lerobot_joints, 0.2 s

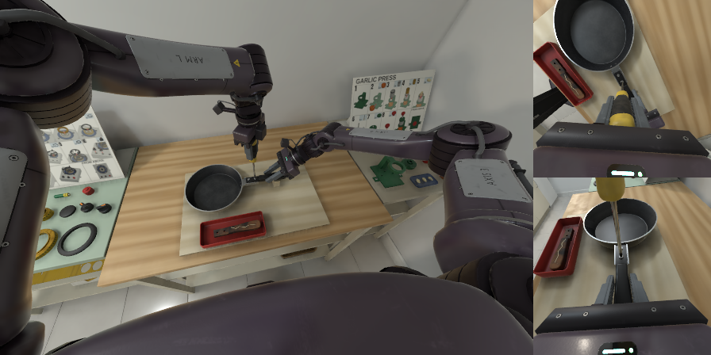R joints 82 46 -110 82 -30 37 -132, 543 -104 71, 0 77 -64, 100 0 0, 28. L joints 121 -9 -128 69 -59 43 45, 544 -49 212, 0 0 -100, 83 -56 1, 29. Torso joints 729. Base. Camera 129 -17 632, 58 -11 -80, -19 -98 0
{"right_j1.pos": 82.4, "right_j2.pos": 46.0, "right_j3.pos": -109.9, "right_j4.pos": 81.8, "right_j5.pos": -29.5, "right_j6.pos": 36.8, "right_j7.pos": -132.3, "right_grip.pos": 25, "left_j1.pos": 120.9, "left_j2.pos": -8.6, "left_j3.pos": -128.1, "left_j4.pos": 69.1, "left_j5.pos": -58.8, "left_j6.pos": 42.8, "left_j7.pos": 45.4, "left_grip.pos": 26, "t1.pos": 729.3, "forward.pos": 0.0, "left.pos": 0.0, "turn_left.pos": 0.0}

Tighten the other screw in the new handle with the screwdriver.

{"right_j1.pos": 82.2, "right_j2.pos": 45.8, "right_j3.pos": -109.9, "right_j4.pos": 81.6, "right_j5.pos": -29.4, "right_j6.pos": 36.8, "right_j7.pos": -132.4, "right_grip.pos": 0, "left_j1.pos": 120.8, "left_j2.pos": -9.1, "left_j3.pos": -129.1, "left_j4.pos": 68.8, "left_j5.pos": -57.9, "left_j6.pos": 43.7, "left_j7.pos": 19.7, "left_grip.pos": 0, "t1.pos": 730.3, "forward.pos": 0.0, "left.pos": 0.1, "turn_left.pos": 0.0}
